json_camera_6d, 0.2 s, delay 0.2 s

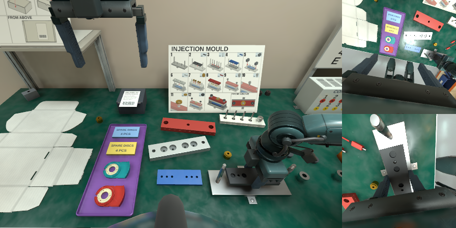R 244 184 485, 1 74 68, 0 68 -74, 50. L -111 -101 301, 0 73 68, 100 0 0, 110. Base. Head 0 43. Camera 524, 0 -73 -68
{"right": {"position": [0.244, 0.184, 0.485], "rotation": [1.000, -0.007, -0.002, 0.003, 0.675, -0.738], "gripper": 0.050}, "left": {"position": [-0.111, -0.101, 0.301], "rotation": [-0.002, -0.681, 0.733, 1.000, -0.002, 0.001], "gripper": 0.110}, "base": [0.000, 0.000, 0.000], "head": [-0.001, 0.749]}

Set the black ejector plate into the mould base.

{"right": {"position": [0.244, 0.191, 0.492], "rotation": [1.000, -0.007, -0.002, 0.004, 0.675, -0.737], "gripper": 0.040}, "left": {"position": [-0.111, -0.101, 0.300], "rotation": [-0.002, -0.681, 0.732, 1.000, -0.002, 0.000], "gripper": 0.110}, "base": [0.000, 0.000, 0.000], "head": [-0.001, 0.749]}
